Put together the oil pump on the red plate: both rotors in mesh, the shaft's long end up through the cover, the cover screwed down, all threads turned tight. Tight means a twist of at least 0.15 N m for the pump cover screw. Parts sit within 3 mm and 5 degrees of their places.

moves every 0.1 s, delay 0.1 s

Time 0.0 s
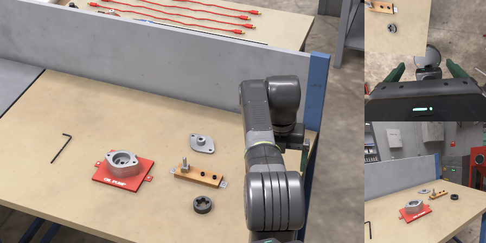C542 R543772513500600500598500480110e526699424

hold
B499504498
B496516493
B492531488
B488543483
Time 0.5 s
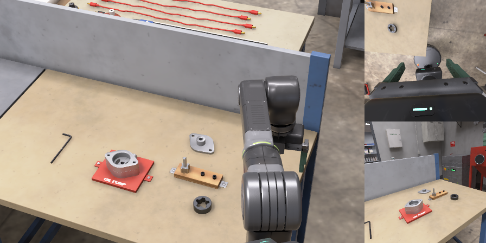C542 R541772513500600500598500478110e523699423

R496499500 B487551479
B486554477
B487551479
B489543482
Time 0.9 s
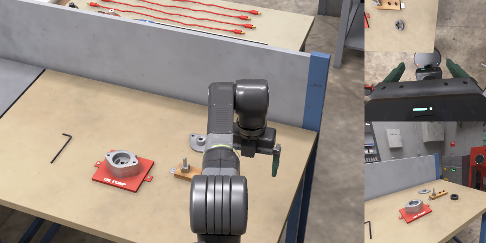C542 R523772511500600500596500472110e503699422

B492532486
B495518492
B499508497
B504511498
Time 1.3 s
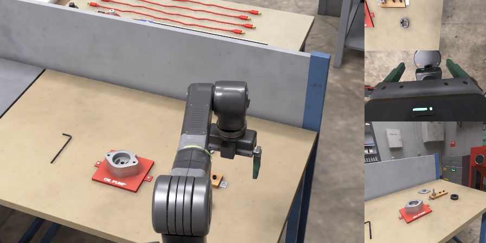C542 R514772510500600500595500469110e488699423

B509523496
B513536493
B516546491
B518554489
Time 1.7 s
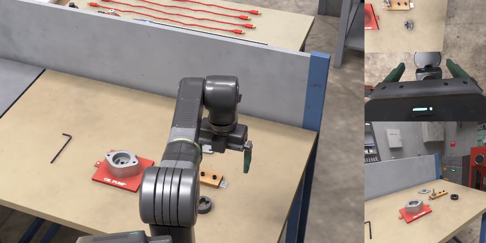C542 R507772517500600500595500468110e481699429

B519558488
B520558488
B520556489
B518552490
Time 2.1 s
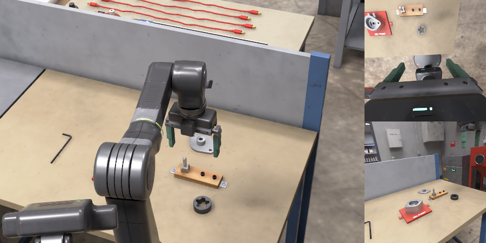C542 R489772532500600500593500464110e461699444

B515545491
B512535493
B508523495
B504511497
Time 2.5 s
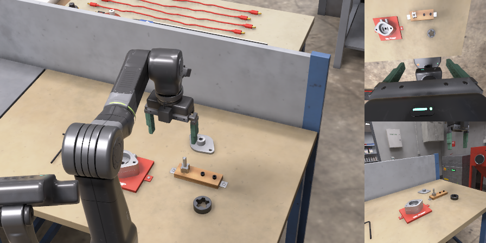C542 R477772544500600500592500462110e445699458

hold
hold
hold
hold
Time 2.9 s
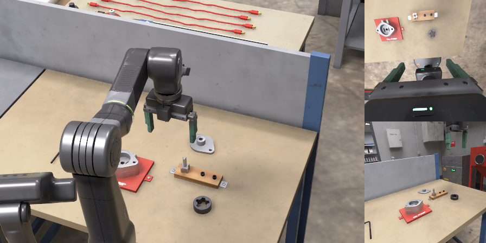C542 R477772544500600500592500462110e443699460

hold
hold
R506511503500500500462
R512524506
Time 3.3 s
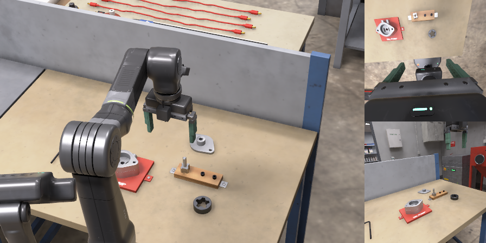C542 R477772545500600500592500462110e443699460

R517536509
R520543510
R520547510
R519548509
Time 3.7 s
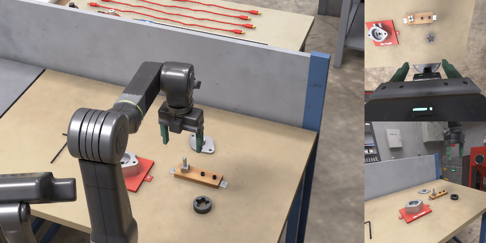C542 R484789549500600499592500462076e446699469

R516548508
R514549507
R511550506
R509551504
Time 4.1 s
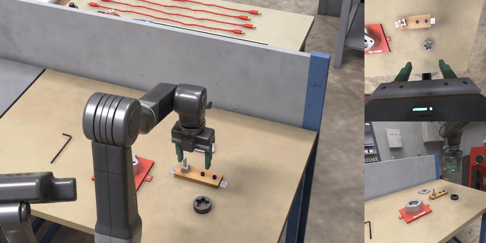C542 R491811553500600499592500462072e451702484

R507551503
R505550502
R503545501
R501538500
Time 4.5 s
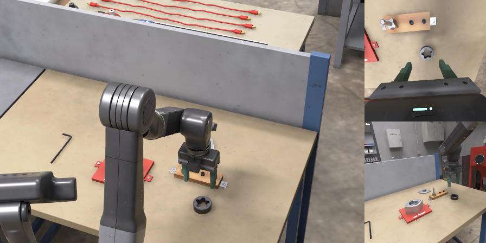C542 R494833555500600499592500462072e457708499

R500526499
R500515499
R500507499
R499504499
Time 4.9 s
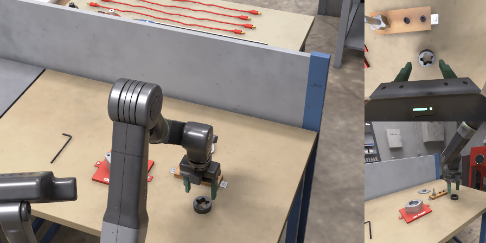C542 R494844555500600500592500462072e461712508

hold
hold
R500499499
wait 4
R499499498
hold
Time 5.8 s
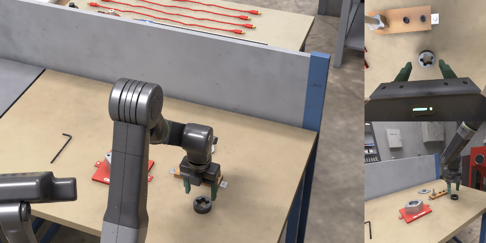C542 R494844555500600500592500462072e461713509

hold
hold
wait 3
R501510498
R503520497
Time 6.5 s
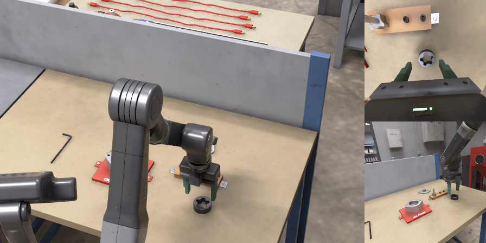C542 R494845554500600500592500462072e461713508

R503522497
R501516498
R500508498
R500502499
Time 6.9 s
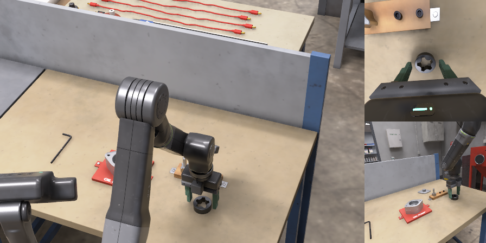C542 R495853554500600500592500462072e463717514

hold
R499499499500500500460
R499499499500500500460
R500499499501500500460
hold
R500500499500500500460
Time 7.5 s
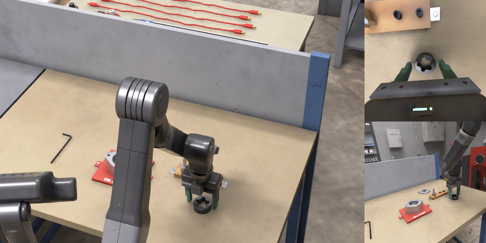C542 R495853554500600500592500462069e464717514

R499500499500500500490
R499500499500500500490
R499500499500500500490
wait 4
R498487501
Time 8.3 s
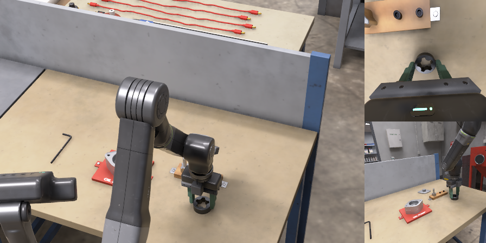C542 R495853554500600500592500462055e464717514

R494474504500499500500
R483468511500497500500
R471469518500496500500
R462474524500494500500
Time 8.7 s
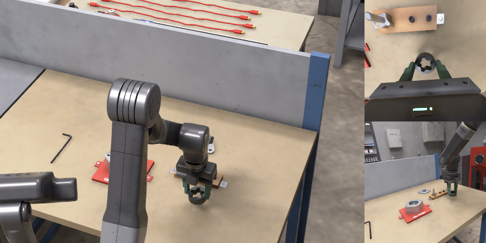C542 R490843557500600500593500464055e459713509

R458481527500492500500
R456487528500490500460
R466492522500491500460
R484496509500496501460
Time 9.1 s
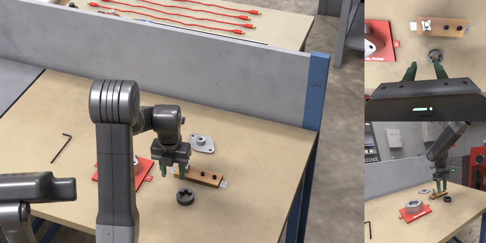C542 R472836568501600500597499476045e449711507

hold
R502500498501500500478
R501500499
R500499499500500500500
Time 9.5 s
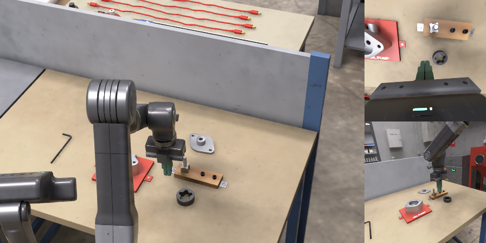C542 R470835569500600500598500478000e448711508

hold
hold
R511505492500500500540
R522511485500500500540
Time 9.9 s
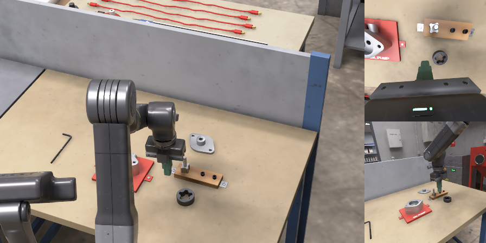C542 R470835569500600500598500478000e448711508

R527516482500500500540
R525520482500500500540
R517518488500500500540
R507513494500500500540
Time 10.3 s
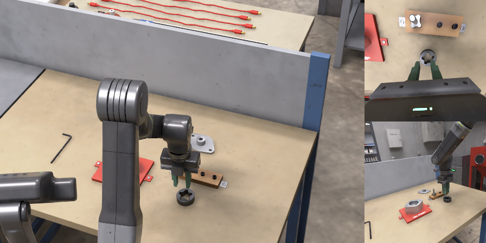C542 R481843562500600500598500478038e453712510

R501508497500500500526
R500504499
R500501499
hold
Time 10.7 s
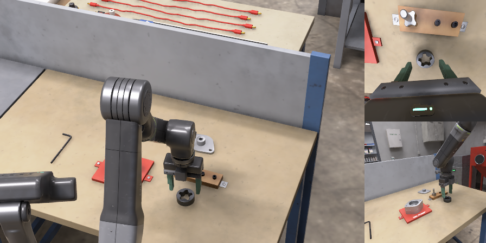C542 R482846562500600500598500478071e455714513

R500499499
hold
R500501499
R500508499
R500515499
R500515499501500499500
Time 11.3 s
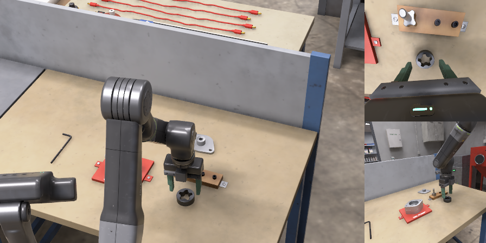C542 R482848562500600500598500478071e455715514

R500511499
R499506499
hold
hold
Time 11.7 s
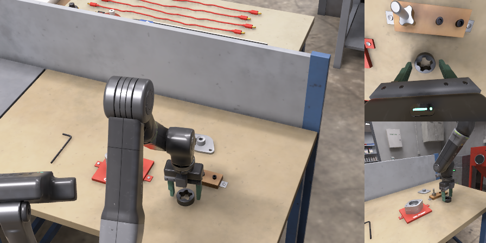C542 R483853562501600500598500478071e456717518

R500499498500500500460
R500499499500500500460
R500499499500500500460
hold
hold
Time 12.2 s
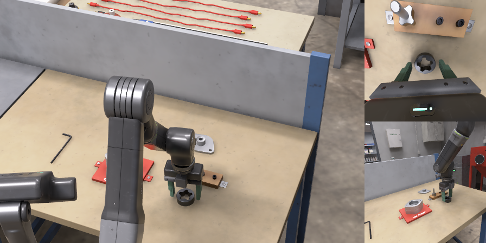C542 R483853562501600500598500478059e456717518

R500500499500500500490
R500499499500500500490
R500499499500500500490
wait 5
R498486500
R495473502500499500500
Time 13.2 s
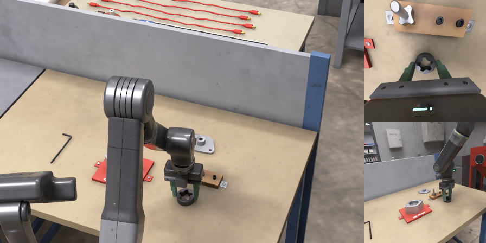C542 R482853562501600500598499478055e456717518

R486465508500497500500
R477464515500495500500
R468469521500493500500
R462476525500491501500
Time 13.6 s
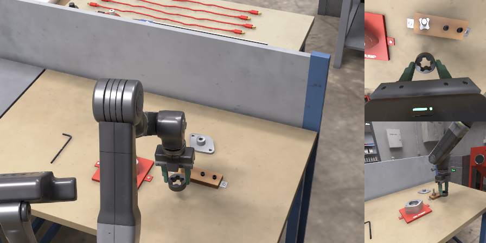C542 R475838567501600500599499484055e451712510

R458483527500489501500
R457487527501488501500
R457489527501488500500
R457489528500488500500
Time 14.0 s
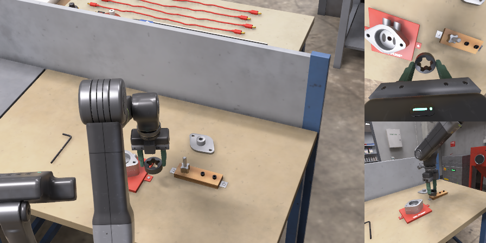C542 R456832578500600500600500500055e443712509

R457491528500490501500
R459493526500492501500
R465499522500493501500
R473505517501495500500
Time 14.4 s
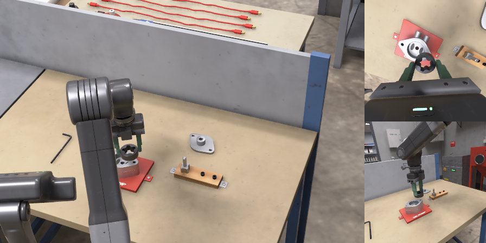C542 R438829590500600500599500515055e434715514

R485509509
R494509503
R499506500500500501500
R500503499
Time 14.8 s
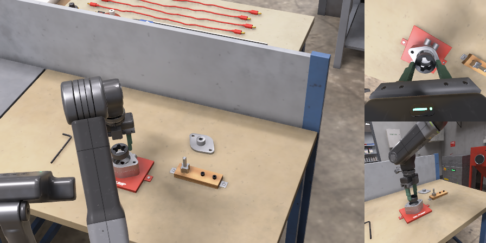C542 R431833594500600500598500518055e430718519

hold
hold
R500499499
hold
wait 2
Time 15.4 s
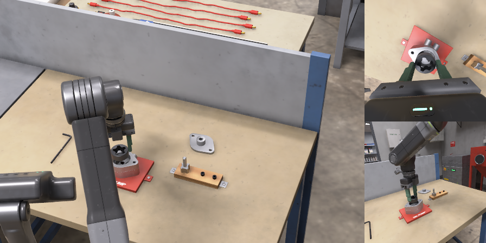C542 R431834594500600500598500518055e430719520

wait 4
R501498498
hold
R501498499
R501498499
hold
hold
R501500499
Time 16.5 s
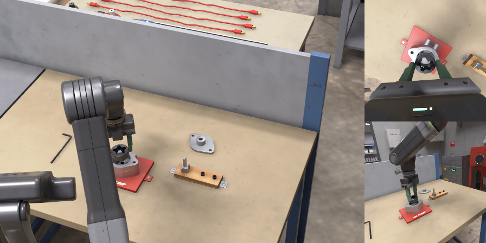C542 R432834594500600500598500518055e430719520

R501503499
R501504499
R501503498
R501503498
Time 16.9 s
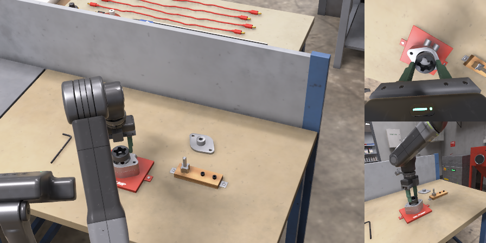C542 R432836594500600500598500518055e430719521

R501503499
R501503499
R500503499
R500503499
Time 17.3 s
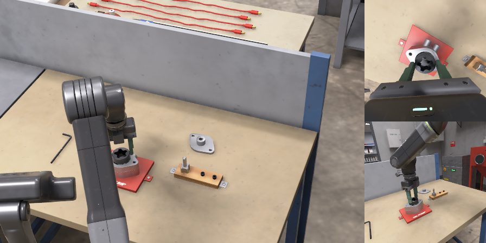C542 R432838594500600500598500518055e430720522

R500503499
R501504499
R501504499
R501503499
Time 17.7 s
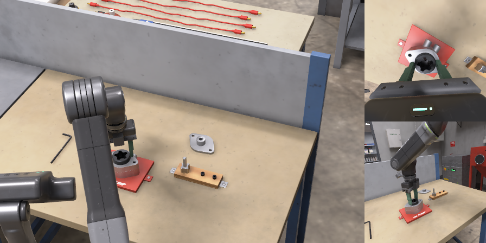C542 R432840594500600500598500518055e430721523

R501503499
hold
hold
hold
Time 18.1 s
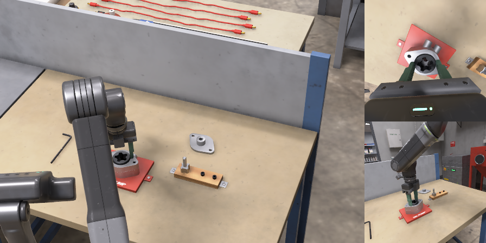C542 R432841594500600500598501518055e430722524

R501499499500500499510
hold
hold
hold
hold
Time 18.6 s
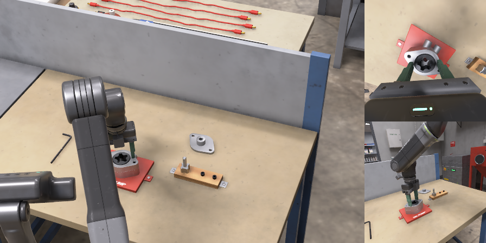C542 R432842594500600500598500518065e430722524

hold
hold
R500498498500500501500
hold
hold
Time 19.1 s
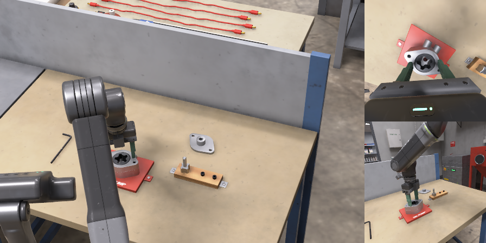C542 R432841594500600500598500518065e430722524

hold
R504489498501500500463
R510480497
R524477495500500500500
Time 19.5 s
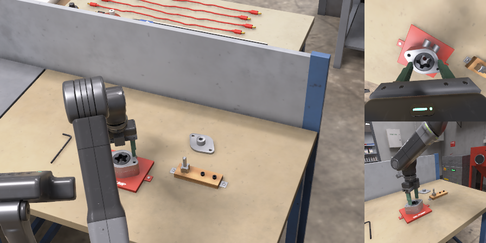C542 R433838594500600500598500518065e430721523

R537479494
R545483493
R547487493
R549490492
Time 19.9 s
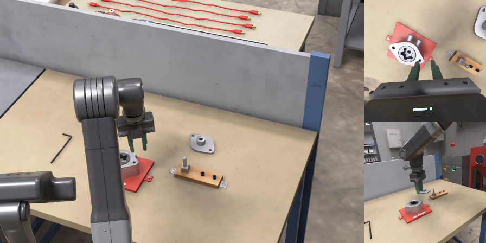C542 R449830592499600500598501518028e438717518

R549491492
R549493492
R546496493
R539503494
